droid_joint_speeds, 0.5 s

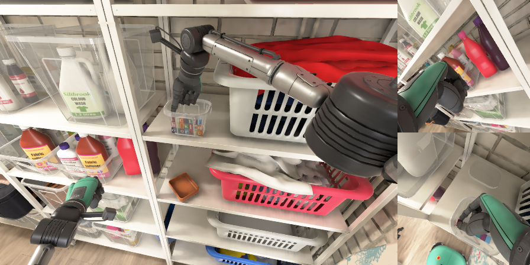R joints 98 -10 -83 41 88 -74 56, 548 178 1271, -33 31 -89, 94 9 -32, 0, tips 15 37 125, 17 55 125, 6 44 69, -10 40 61, -22 40 56. L joints -31 12 20 124 -3 -32 25, 388 412 1017, 46 19 -87, -80 -33 -50, 0, tips 21 -44 80, 18 -48 125, 6 -44 75, -10 -40 66, -22 -38 60. Torso joints 456. Camera 87 16 1531, 80 15 -58, 18 -98 0

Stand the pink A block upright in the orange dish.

[0.15, 0.29, -0.24, 0.73, -0.35, 0.32, 0.49, 1.00, 0.000, 0.000, 0.000, 0.000, 0.000, 0.000, 0.000, 0.000, 0.000, 0.000, 0.000, 0.000, 0.000, 0.000, 0.000, 0.00, 0.01, 0.01, 0.02, 0.01, -0.02, 0.00, 1.00, 0.000, 0.000, 0.000, 0.000, 0.000, 0.000, 0.000, 0.000, 0.000, 0.000, 0.000, 0.000, 0.000, 0.000, 0.000, -0.009]
